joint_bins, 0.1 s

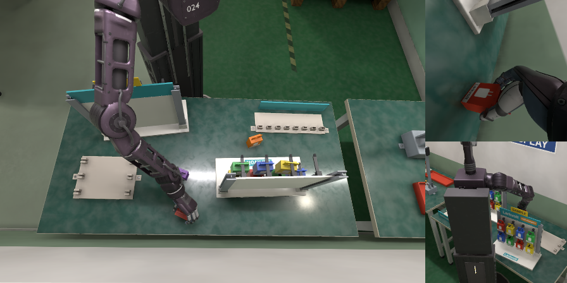R joints 44 42 -107 56 -37 -25 93, 503 -354 56, 30 -49 -82, 86 51 0, 55, tips 13 -2 105, 18 63 106, 3 68 105, -10 65 102, -23 59 92. Torso joints 824. Base. Camera 562 -313 920, -25 23 -94, 59 80 4

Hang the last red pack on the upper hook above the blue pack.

128 128 128 128 128 128 128 151 128 132 128 128 127 128 128 127 128 128 127 128 128 129 128 128 128 128 128
